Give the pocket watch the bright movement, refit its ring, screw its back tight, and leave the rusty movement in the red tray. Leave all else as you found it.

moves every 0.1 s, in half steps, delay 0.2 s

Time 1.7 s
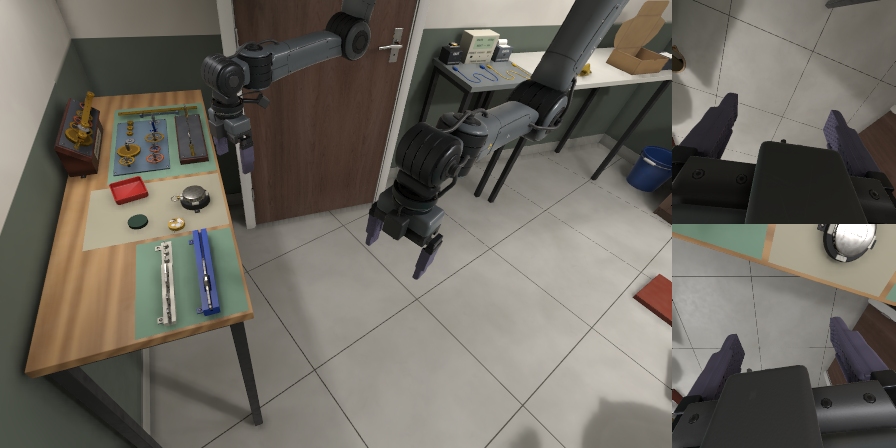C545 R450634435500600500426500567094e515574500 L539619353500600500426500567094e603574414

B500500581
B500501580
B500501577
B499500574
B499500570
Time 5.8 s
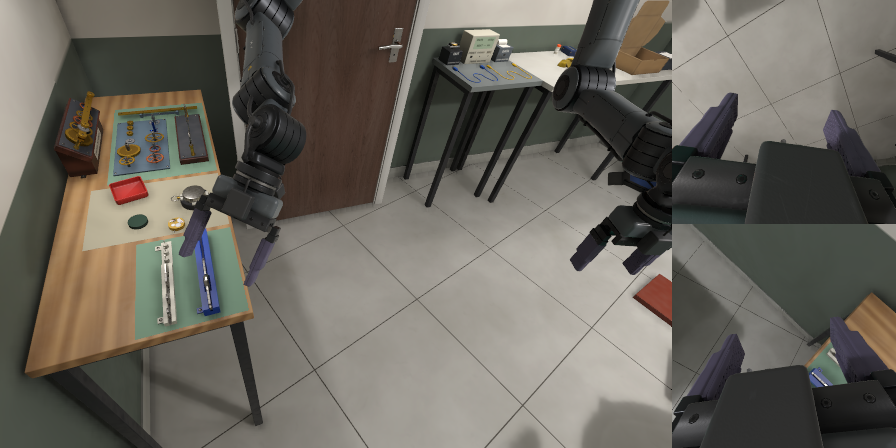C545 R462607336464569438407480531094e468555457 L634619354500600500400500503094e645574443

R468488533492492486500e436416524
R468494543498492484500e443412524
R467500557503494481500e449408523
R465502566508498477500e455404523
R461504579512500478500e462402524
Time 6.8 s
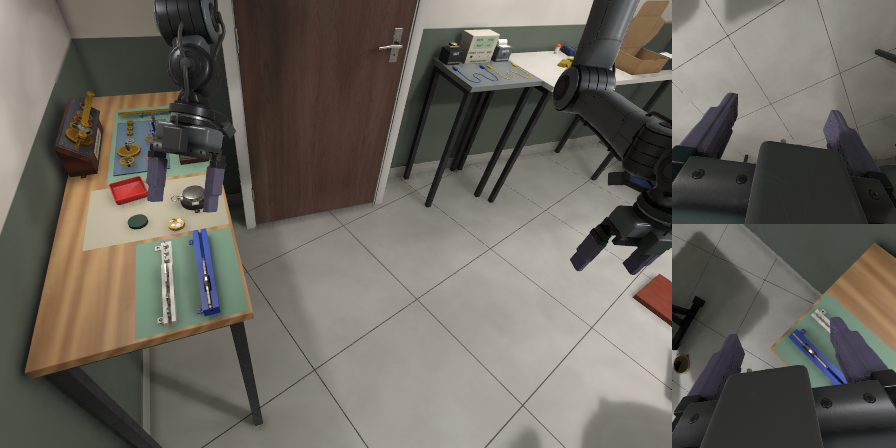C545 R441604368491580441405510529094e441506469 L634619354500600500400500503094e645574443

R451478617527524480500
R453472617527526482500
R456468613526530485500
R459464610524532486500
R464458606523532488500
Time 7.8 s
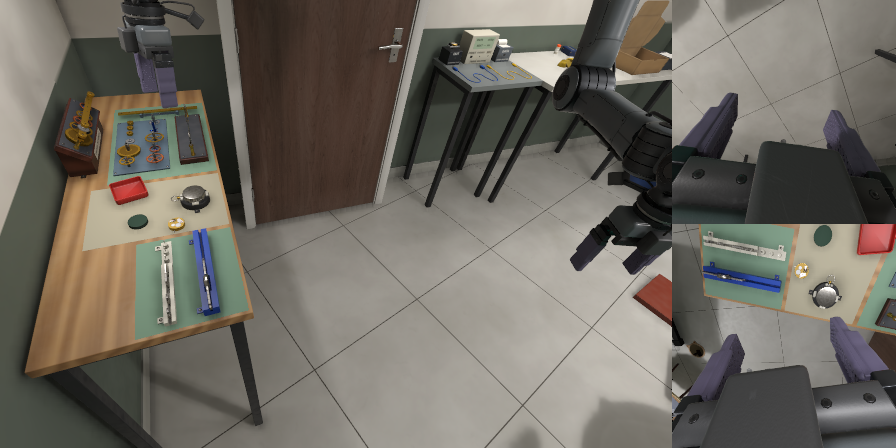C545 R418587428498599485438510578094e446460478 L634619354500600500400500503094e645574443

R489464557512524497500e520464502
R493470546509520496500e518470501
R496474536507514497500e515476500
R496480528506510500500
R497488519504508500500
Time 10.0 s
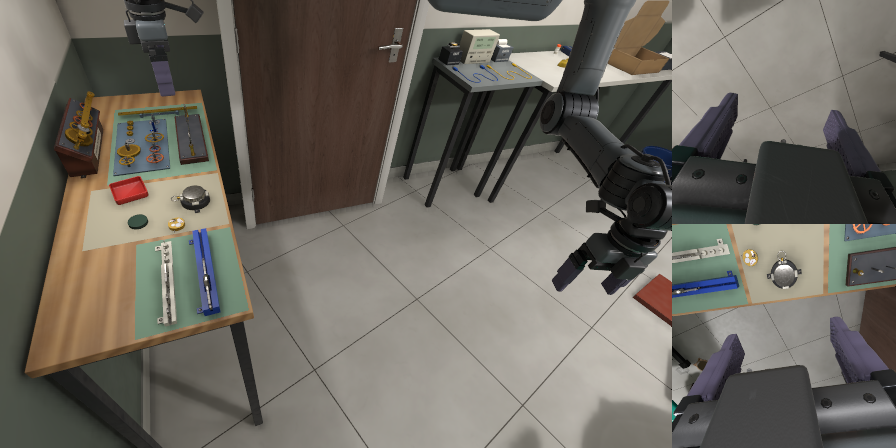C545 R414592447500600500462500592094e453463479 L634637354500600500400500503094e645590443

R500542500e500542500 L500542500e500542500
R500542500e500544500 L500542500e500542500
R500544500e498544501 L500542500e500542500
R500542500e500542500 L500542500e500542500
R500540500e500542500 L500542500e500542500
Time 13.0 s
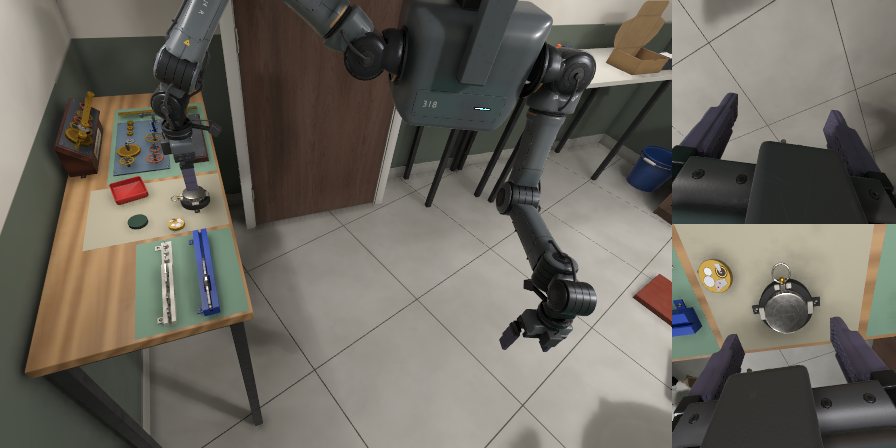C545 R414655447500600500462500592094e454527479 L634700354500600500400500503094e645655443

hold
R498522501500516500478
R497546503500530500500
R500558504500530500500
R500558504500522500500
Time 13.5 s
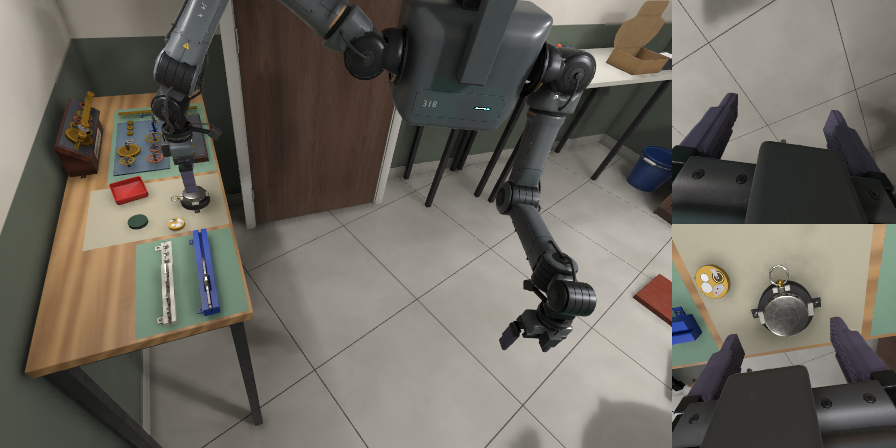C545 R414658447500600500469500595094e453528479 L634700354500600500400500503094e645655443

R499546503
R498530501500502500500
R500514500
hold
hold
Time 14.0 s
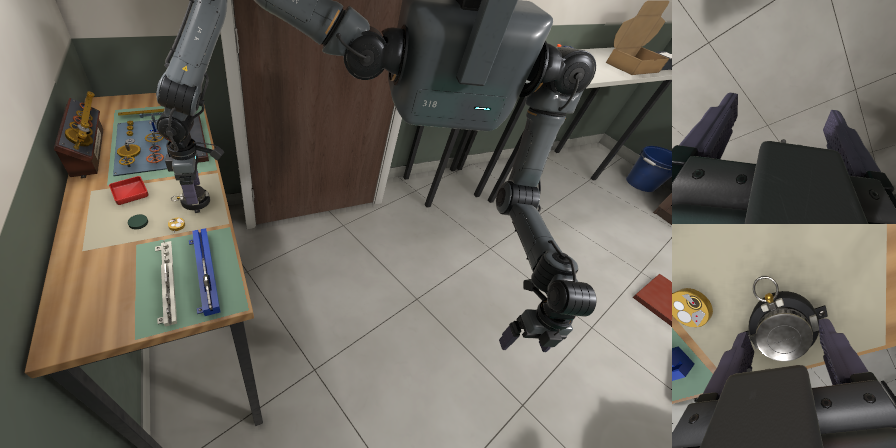C545 R414670448500600500482500598072e447539479 L634700354500600500400500503094e645655443

R500500500500500500460
R500500500500500500460
R500500500500500500460
hold
R500500500500500500460
R500500500500500500490
R500500500500500500490
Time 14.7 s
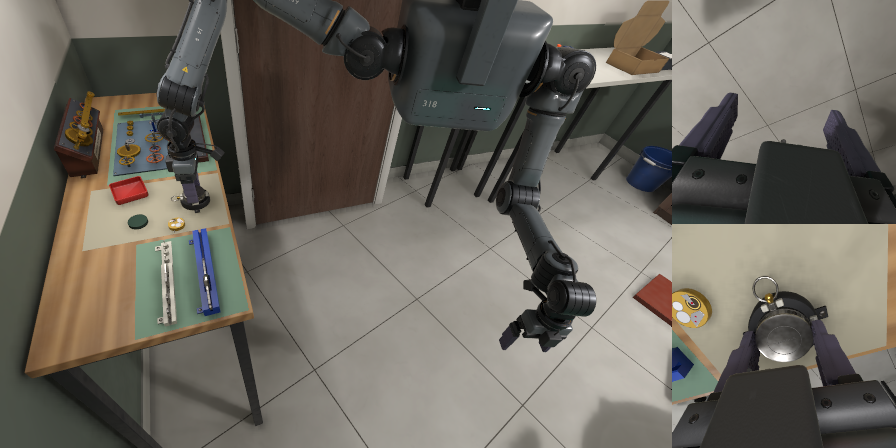C545 R414670448500600500482500598058e447539479 L634700354500600500400500503094e645655443

R500500500500500500490
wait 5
R498500501500456500500
R498500501500410500500e506488472
R499500498500394500500
R499500498500392500500
R499500498500392500500
R500500500500392500500e506488463
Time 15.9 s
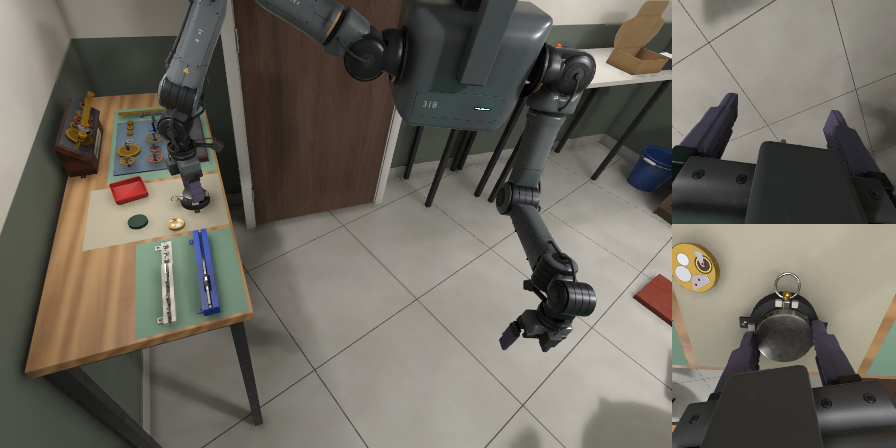C545 R414670448500600500435500576058e448537475 L634700354500600500400500503094e645655443

R500500500500392500500
R502500499500392500500
R502500499500392500500e509492459
R500500500500394500500
R500500500500394500500
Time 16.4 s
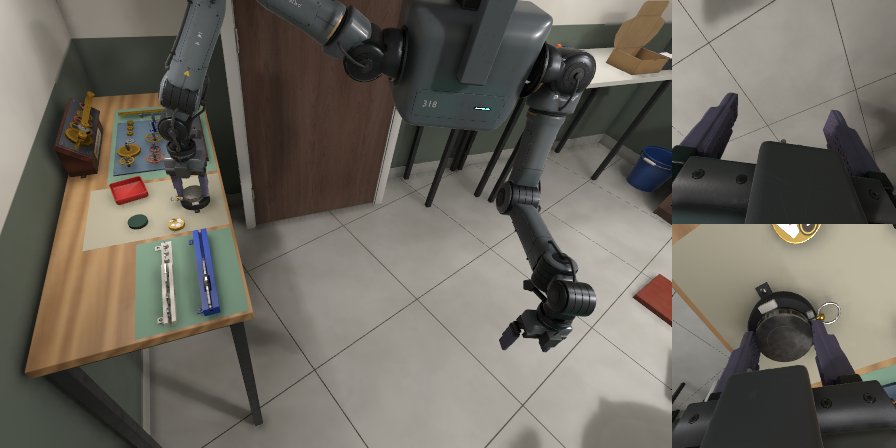C545 R413670448500600500401500484058e450535466 L634700354500600500400500503094e645655443

R500500500500392500500e511498459
R502500499500392500500
R502500499500392500500
R500500500500394500500e510504457
R500500500500394500500
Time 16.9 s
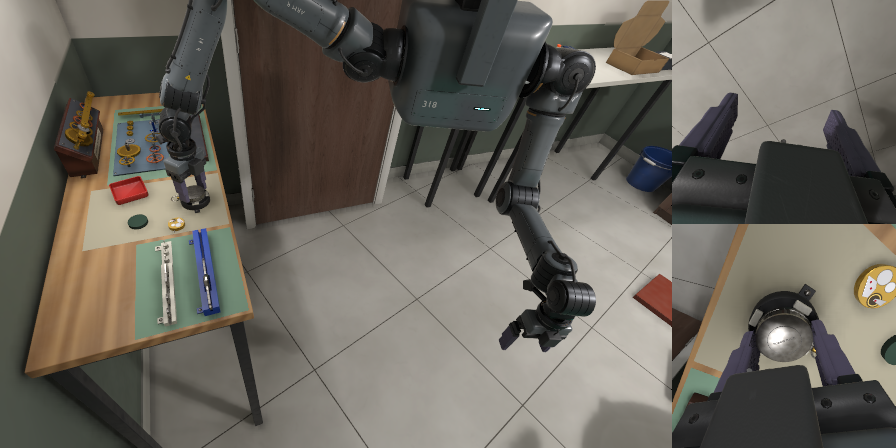C545 R413670448500600500463500407058e453534454 L634700354500600500400500503094e645655443

R500500500500392500500
R500500500500392500500e511510459
R500500500500392500500 L500500500
R500500500500394500500e512516456
R500500500500394500500e509512470
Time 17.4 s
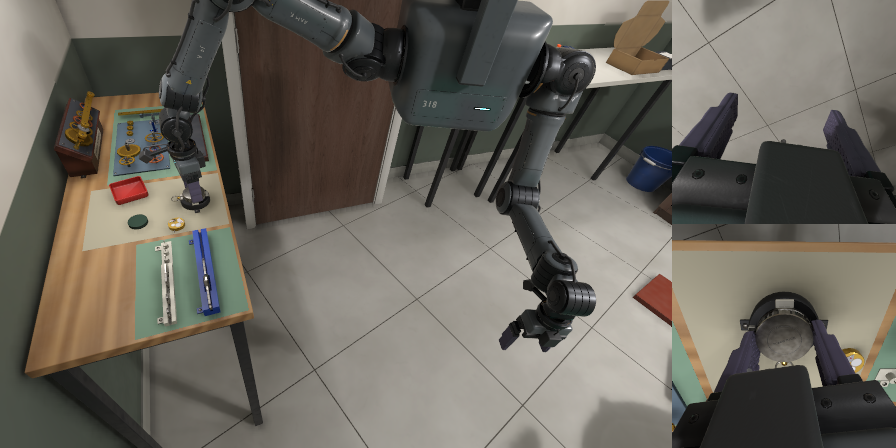C545 R413670448500600500559500420058e456536443 L634700354500600500400500503094e645655443

R500500500500392500500e506508482
R500498500500392500500e502502495
R500498500500394500500e499498503
R500500500500394500500e499498503
R500500500500392500500e500500500
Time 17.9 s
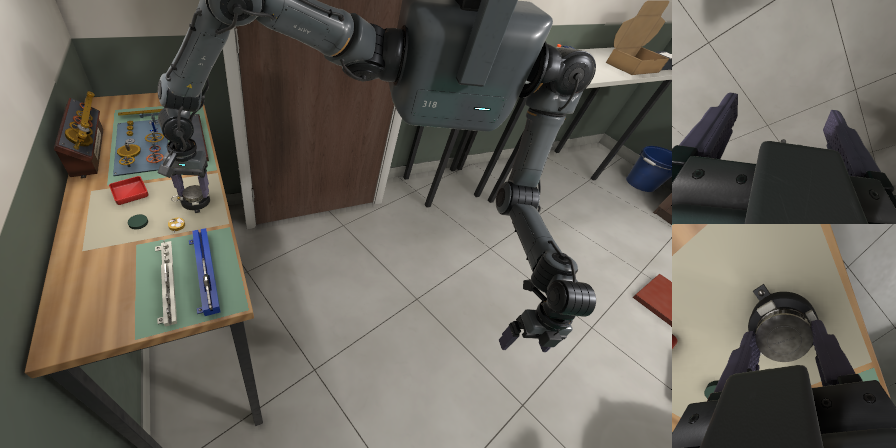C545 R414670448500600500600500509058e458539436 L634700354500600500400500503094e645655443

R500498500500392500500e499498503
R500498500500392500500e501502497
R497498499500392500500e502502495
R497498499500392500500
R500500500500394500500
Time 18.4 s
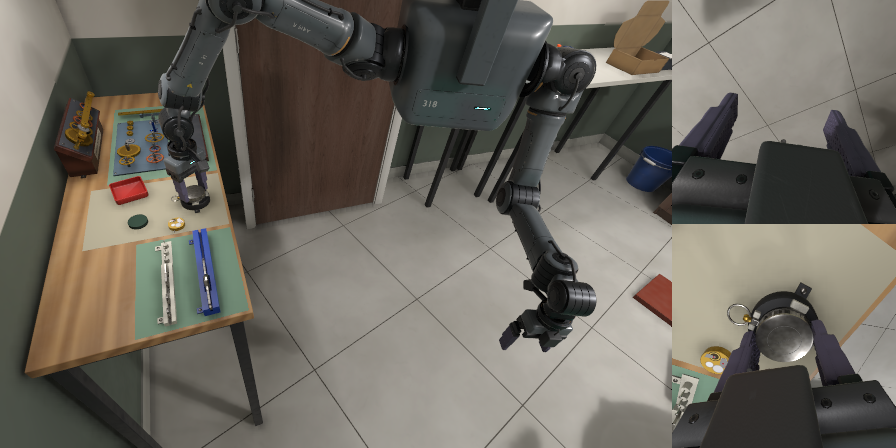C545 R414670448500600500545500589058e458538436 L634700354500600500400500503094e645655443

R500500500500400500511e513526458
R500498500500438500500
R500498500500478500500
hold
R500500500
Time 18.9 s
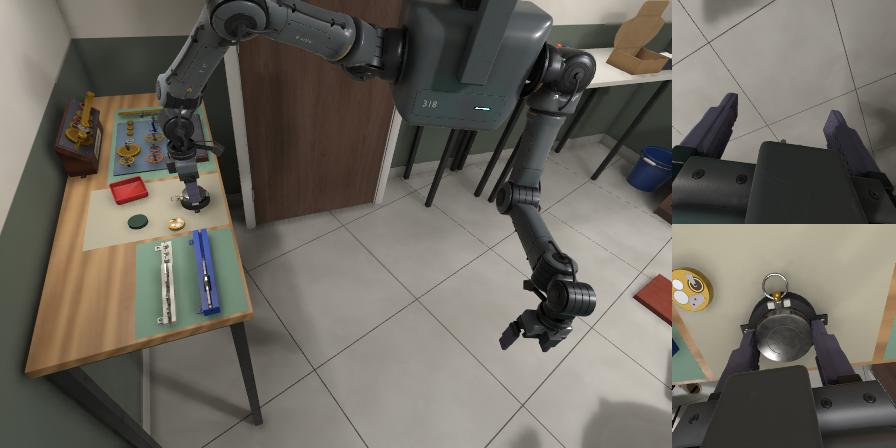C545 R414670448500600500460500592058e460543429 L634700354500600500400500503094e645655443

hold
R500500500500508500500
R500500500500546500500
R500500500500586500500
R500500500500604500500e490482532
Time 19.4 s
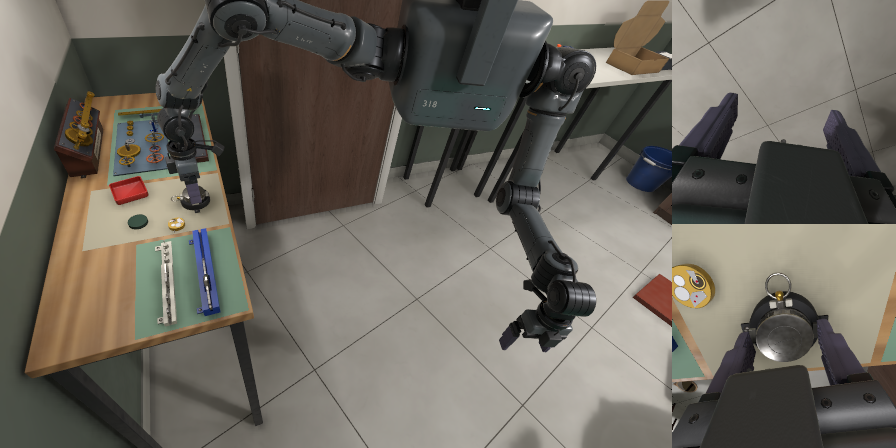C545 R414670448500600500461500592069e460543429 L634700354500600500400500503094e645655443

R500500500500606500500
R500500500500606500500
R500500500500608500500
R500500500500608500500
R500500500500608500500e491488536
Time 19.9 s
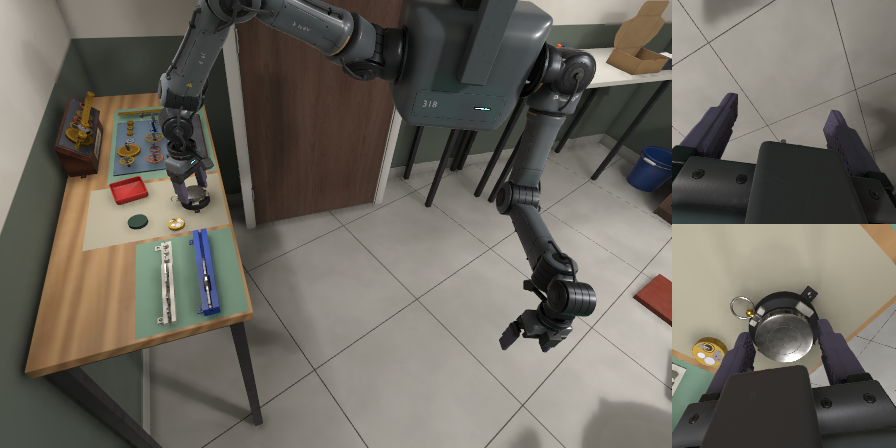C545 R413670448500600500550500587069e457537439 L634700354500600500400500503094e645655443

R500500500500606500500
R500500500500606500500
R501500502500608500500
R501500502500608500500
R500500500500608500500
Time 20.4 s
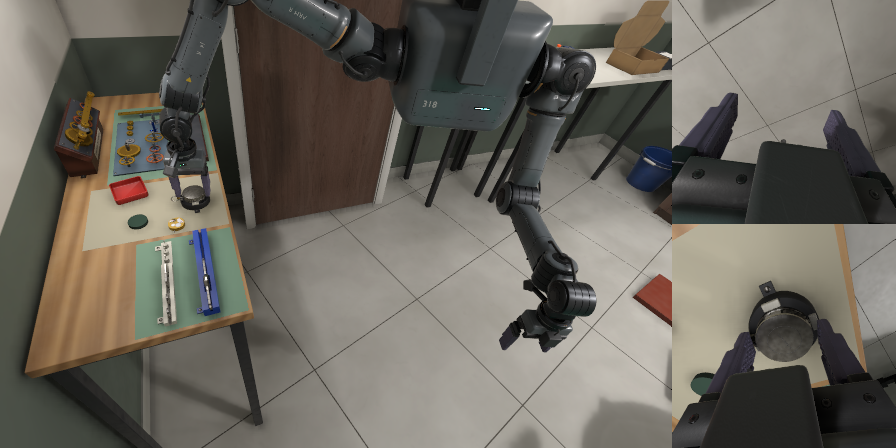C545 R413670447500600500600500503069e454534450 L634700354500600500400500503094e645655443

R499500498500606500500e492500534
R500500500500606500500
R500500500500608500500
R500500500500608500500
R498500501500606500500
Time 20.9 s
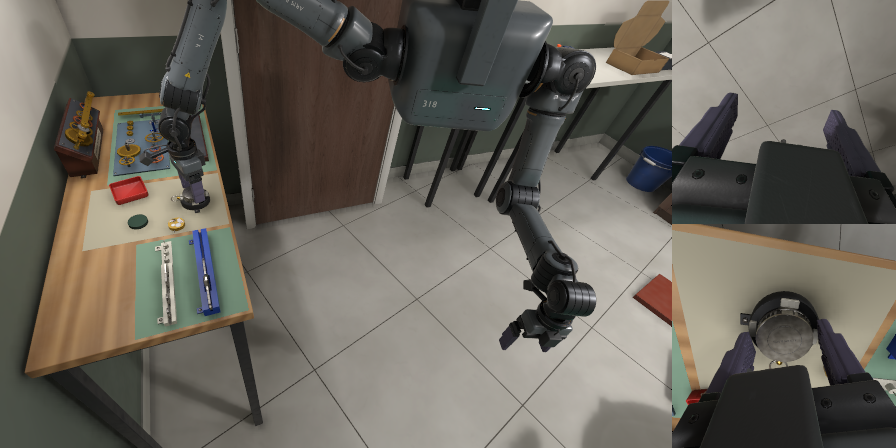C545 R413670448500600500555500416069e451534461 L634700354500600500400500503094e645655443

R500500500500606500500
R500500500500608500500e494508528
R500500500500608500500
R500500500500606500500
R500500500500608500500
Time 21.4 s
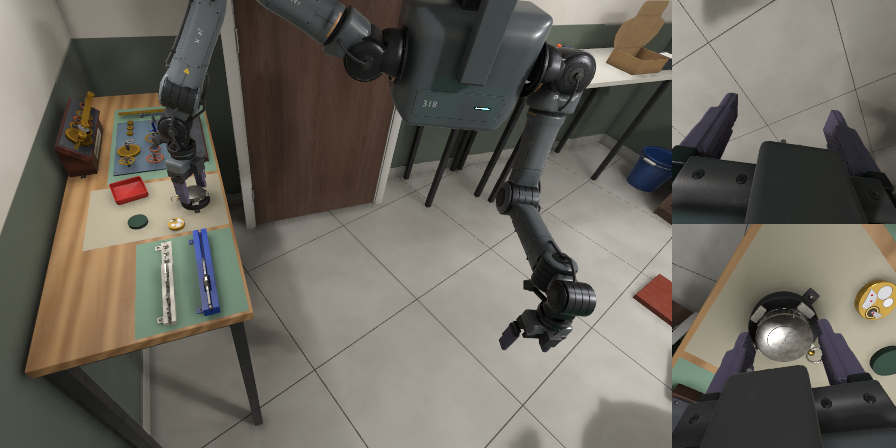C545 R413670448500600500457500410069e449536472 L634700354500600500400500503094e645655443

R500500500500608500500
R500500500500606500500
R500500500500606500500
R500500500499608498500
R499500498499608498500
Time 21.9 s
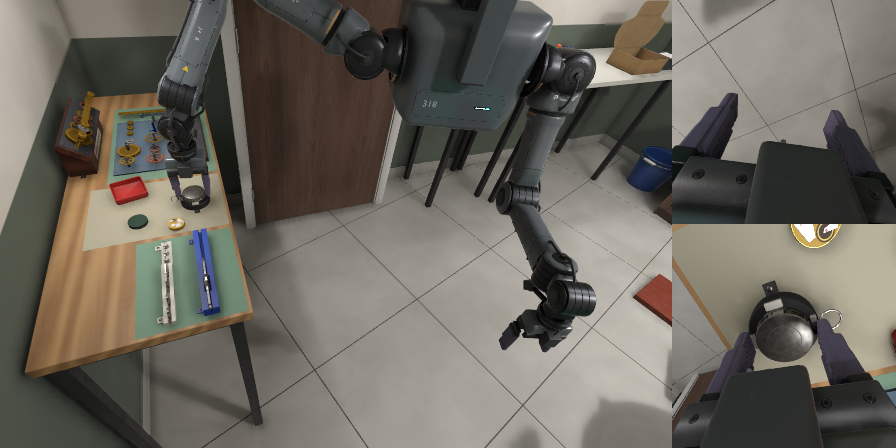C545 R413670448499600500401499489069e447539480 L634700354500600500400500503094e645655443

R500500500500606500500e498512516
R500500500500606500500
R500500500500608500500
R500500500500600500500
R500500500500562500500
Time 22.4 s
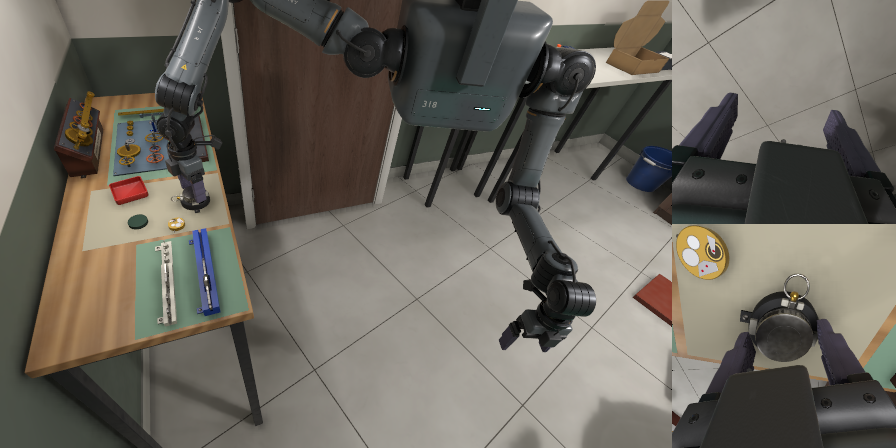C545 R414670448500600500439500579069e446543486 L634700354500600500400500503094e645655443

hold
hold
R500500500500500500460
R500500500500500500460
R500500500500500500460
hold
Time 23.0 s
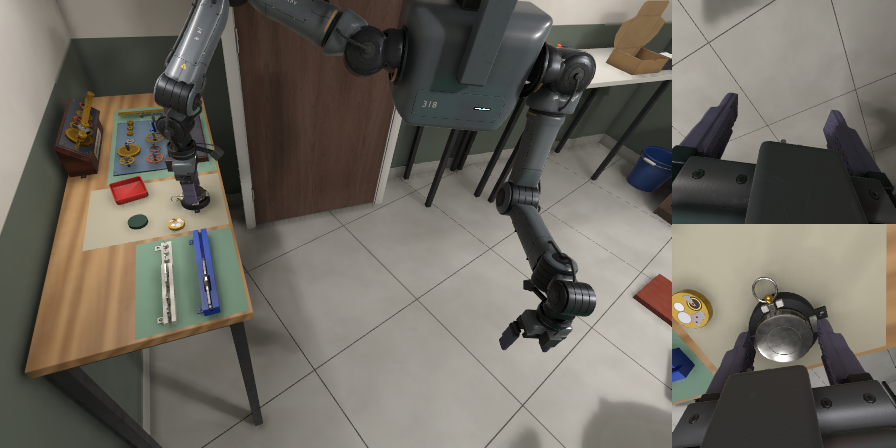C545 R413670448500600500483500598069e446545489 L634700354500600500400500503094e645655443

R500500500500500500460
R500500500500500500490
R500500500500500500490
R500500500500500500490
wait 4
R500500500500454500500
R500500500500408500500
R500500500500394500500
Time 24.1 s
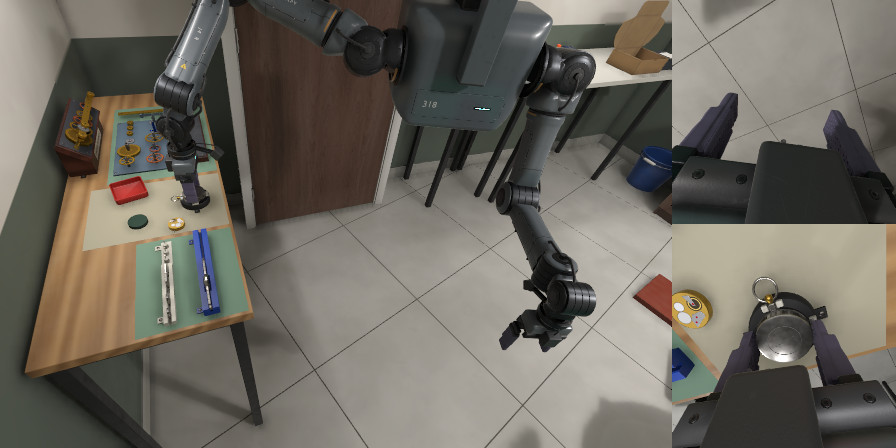C545 R413670448500600500483500598058e446545489 L634700354500600500400500503094e645655443

R500500500500394500500
R500500500500392500500
R500500500500392500500
R500500500500394500500e505482470
R500500500500394500500
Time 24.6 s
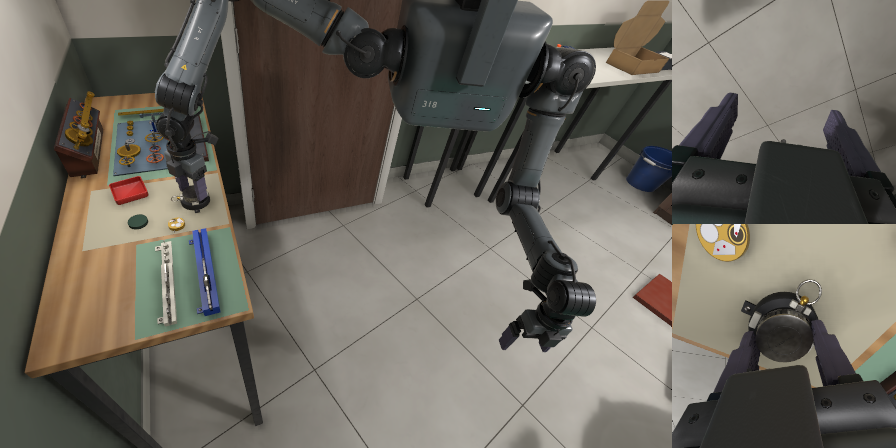C545 R413670448500600500410500543058e447542484 L634700354500600500400500503094e645655443

R500500500501392502500
R500498500501392502500
R500498500500392500500
R500500500500392500500
R500498500500392500500
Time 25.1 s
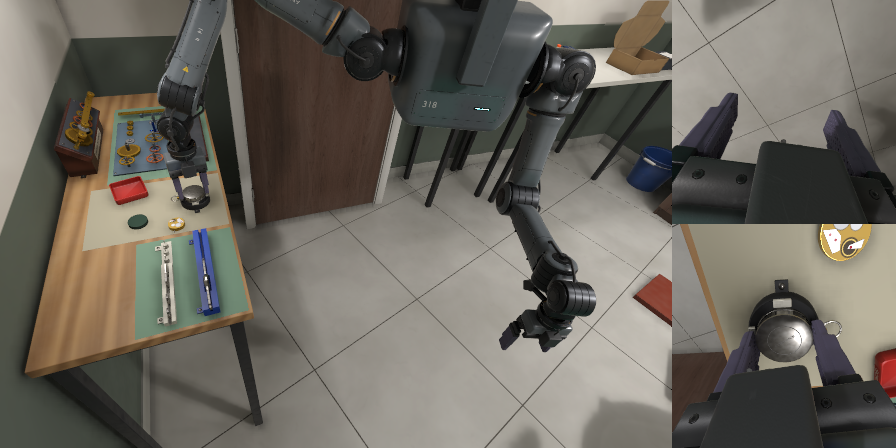C545 R413670448500600500416500446058e448537476 L634700354500600500400500503094e645655443

R500498500500394500500e507488460
R500498500500394500500
R499498498500392500500
R499498498500392500500
R500498500500392500500
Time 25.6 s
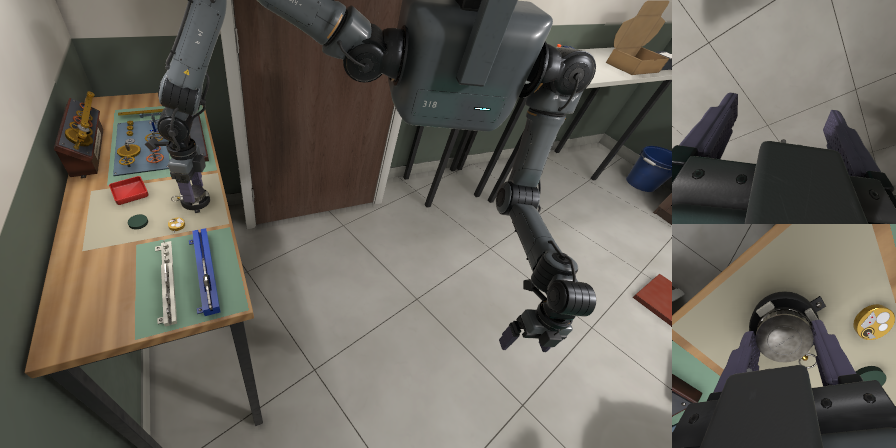C545 R414670448500600500502500400058e450534467 L634700354500600500400500503094e645655443

R500498500498394501500
R500498500498394501500e510498457
R498498501500392500500
R499498498500392500500
R499498498500394500500
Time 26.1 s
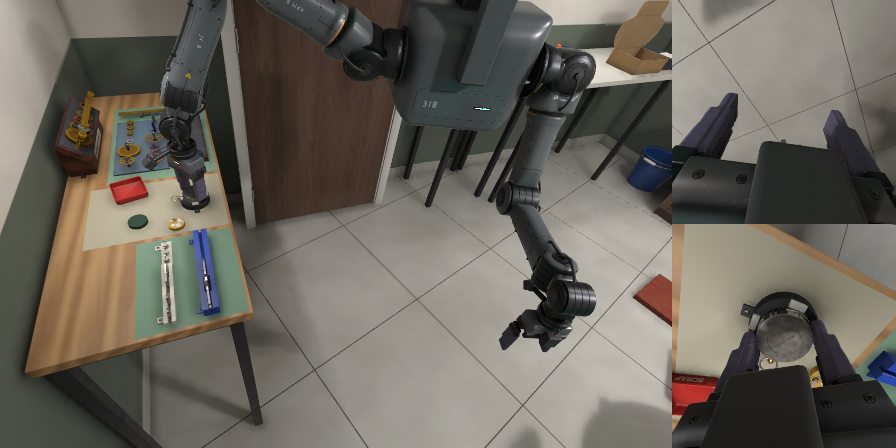C545 R414670448500600500586500449058e452533456 L634700354500600500400500503094e645655443

R500498500500394500500
R500500500500392500500e511510454
R500500500500392500500
R500498500500392500500
R500498500500392500500
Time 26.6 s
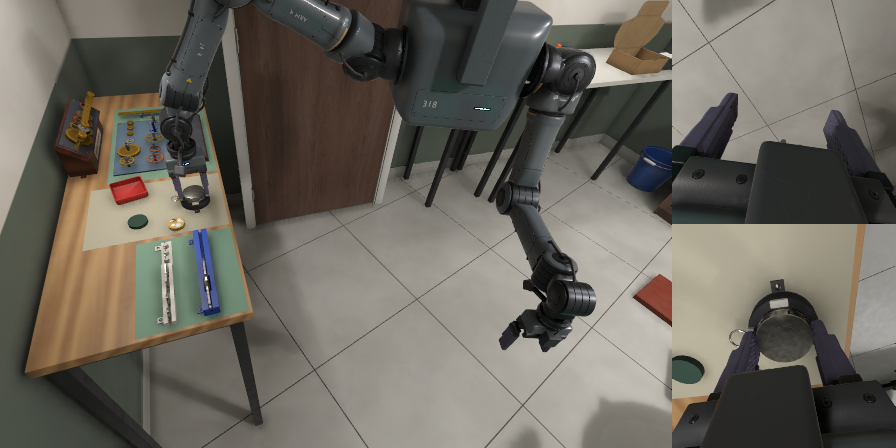C545 R414670448500600500588500547058e455535445 L634700354500600500400500503094e645655443

R500498500500394500500
R500498500500394500500e513522458
R500498500500392500500
R500498500500400500500
R498496501500438500500
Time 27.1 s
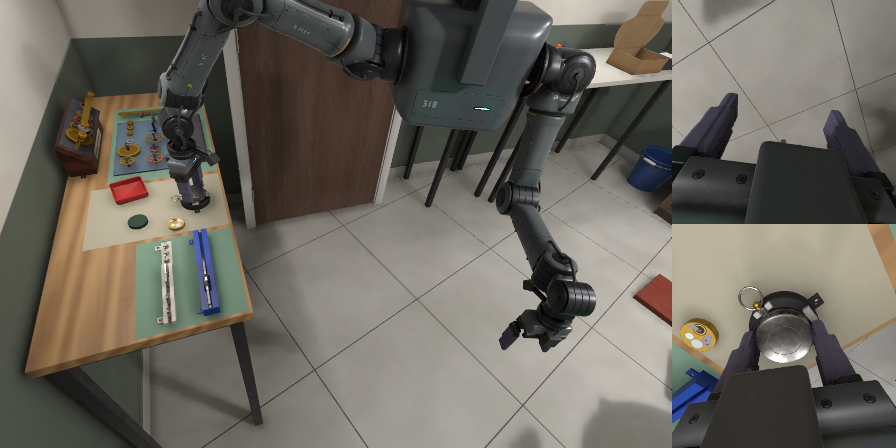C545 R414670448500600500506500600058e459539434 L634700354500600500400500503094e645655443

R498494501
hold
R500498500
hold
hold
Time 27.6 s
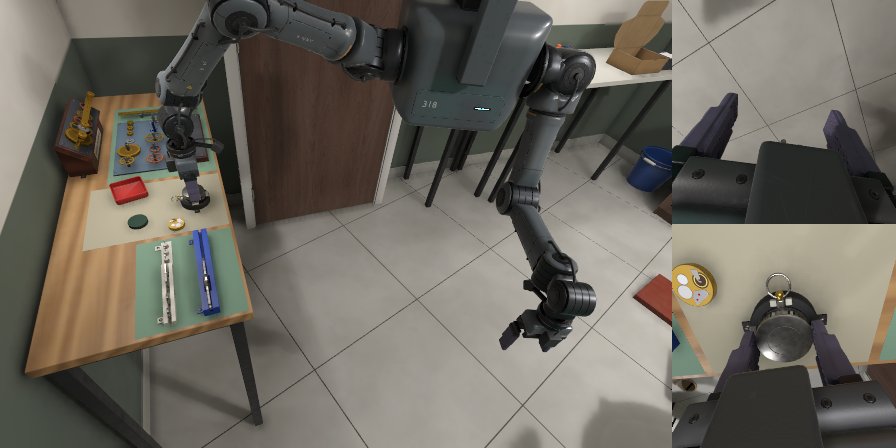C545 R413669448500600500459500591058e460542429 L634700354500600500400500503094e645655443

R500490500
R498482501500502500500
R484476509500514500500
R469476519502528499500e491494519
R449484534502546499500e476502536
R435496542500560500500
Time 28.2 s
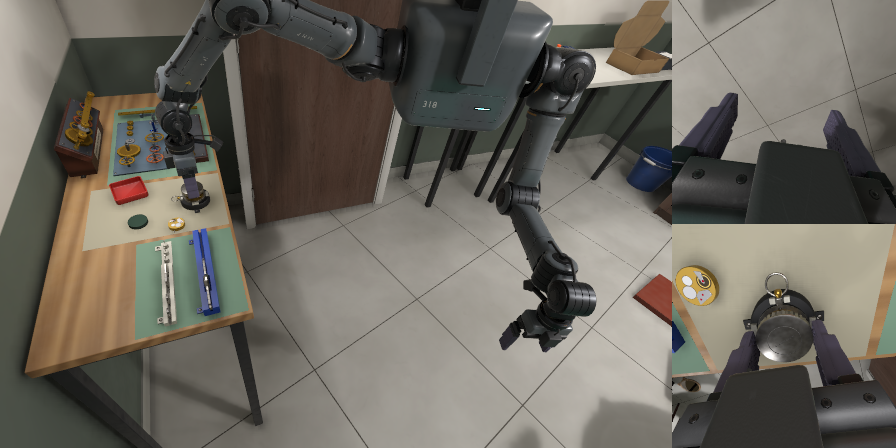C545 R412665448500600500463500593058e461540430 L634700354500600500400500503094e645655443

R431514543500562500500
R440530538500554500500
R463546522501534502500
R486552508499512503500
R498540501
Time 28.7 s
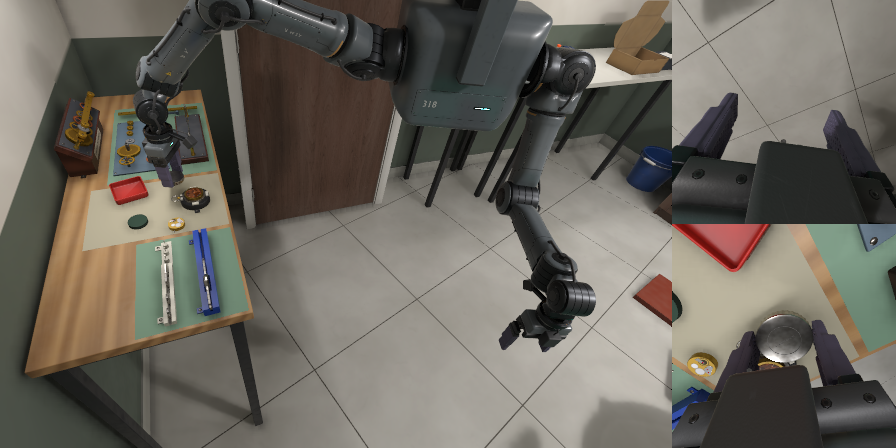C545 R396667458501600500513500599058e451544445 L634700354500600500400500503094e645655443

R500522500500500500512
R500508500
hold
hold
hold
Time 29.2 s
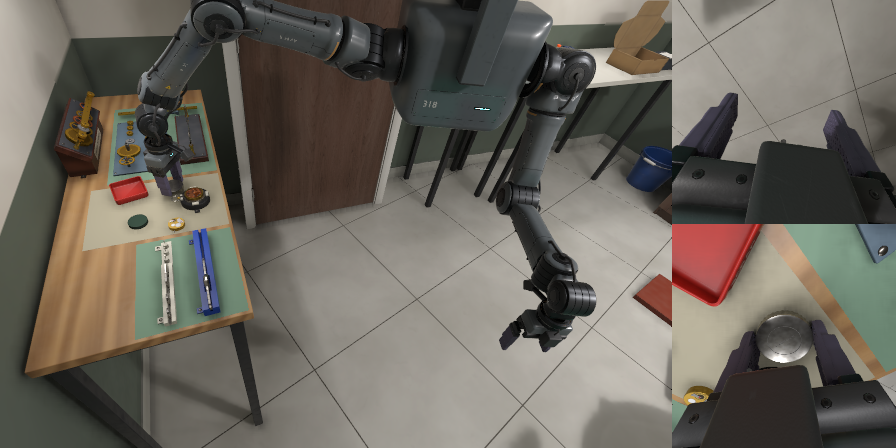C545 R394676460501600500519500598058e447551448 L634700354500600500400500503094e645655443

hold
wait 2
R499484498
R501468497
R513452490
R532446483500500500493
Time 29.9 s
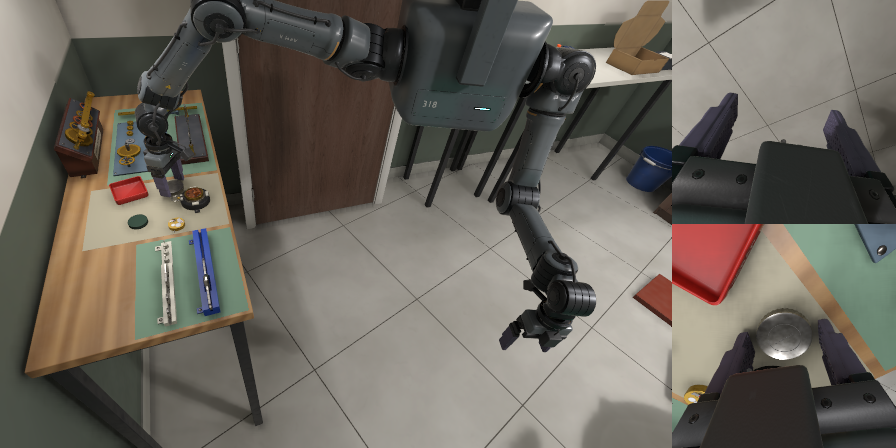C545 R394674459501600500519500598070e448550447 L634700354500600500400500503094e645655443

R556460464
R576484454
R574496454
R557498466
R529498482
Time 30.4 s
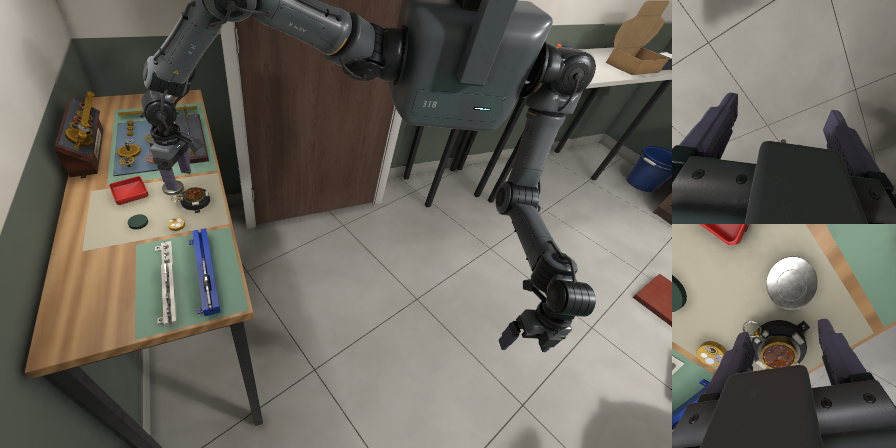C545 R406664452500600500519500598070e457537439 L634700354500600500400500503094e645655443

hold
hold
hold
hold
hold
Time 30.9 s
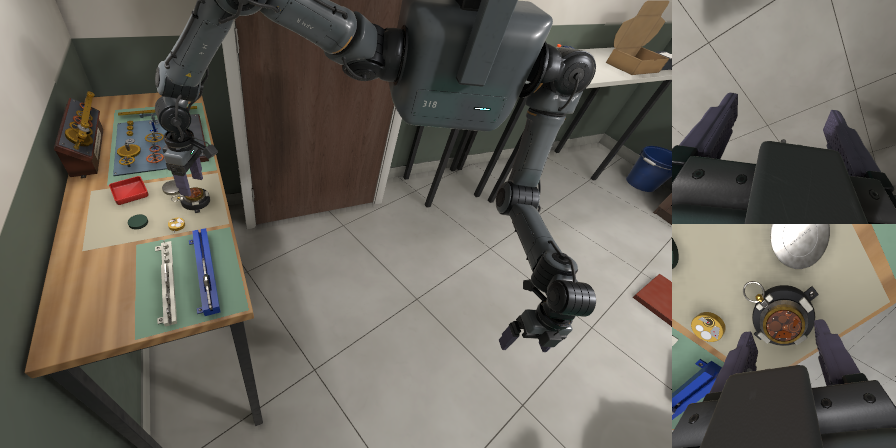C545 R413663448500600500519500598063e461534436 L634700354500600500400500503094e645655443

R500518500
R500534500e487526495
R503534501
R502524499
R500512500
hold
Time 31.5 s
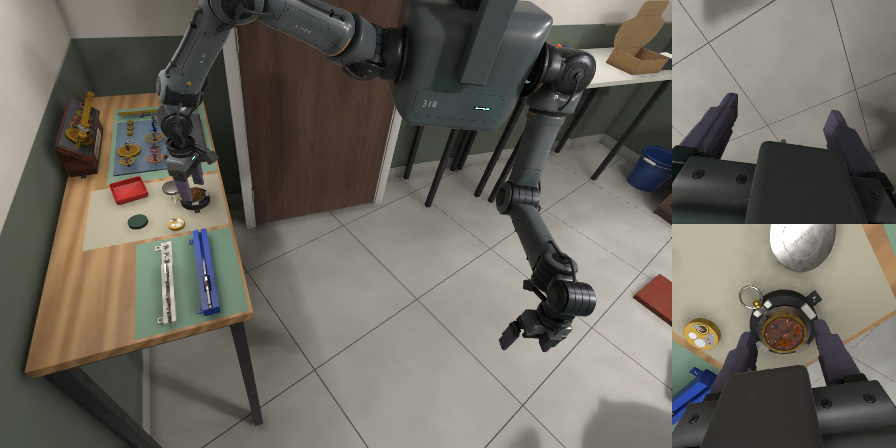C545 R414669448500600500519500598063e459538435 L634700354500600500400500503094e645655443

hold
R500500500500500500460
R500500500500500500460
R500500500500500500460
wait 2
R500500500500500500460
